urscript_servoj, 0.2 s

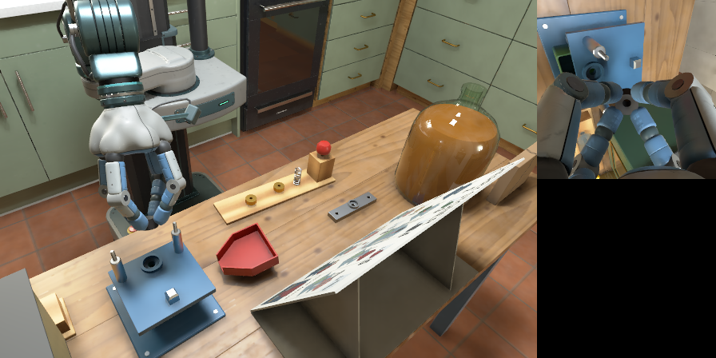R joints 82 -72 11 111 4 28 36, 533 -276 939, 48 -16 -86, 53 -73 43, 20, tips 0 -19 156, 20 0 157, 0 20 157, -19 0 157. Torso joints 517. Base. Camera 930 -387 1354, -57 49 -66, 62 78 5
servoj([1.4390, -1.2522, 0.1884, 1.9432, 0.0783, 0.4932, 0.6260])
rq_move(223)
set_thumb([0.000, -0.019, 0.156])
set_index([0.020, 0.000, 0.157])
set_middle([0.000, 0.020, 0.157])
set_ring([-0.019, 0.000, 0.157])
set_torso([0.517])
set_base([0.000, 0.000, 0.0000])

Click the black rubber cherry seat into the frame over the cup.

servoj([1.4245, -1.1157, 0.3169, 1.8269, -0.0924, 0.6316, 0.5751])
rq_move(248)
set_thumb([0.000, -0.013, 0.153])
set_index([0.008, -0.001, 0.151])
set_middle([-0.001, 0.007, 0.150])
set_ring([-0.006, -0.001, 0.151])
set_base([0.000, 0.000, 0.0005])
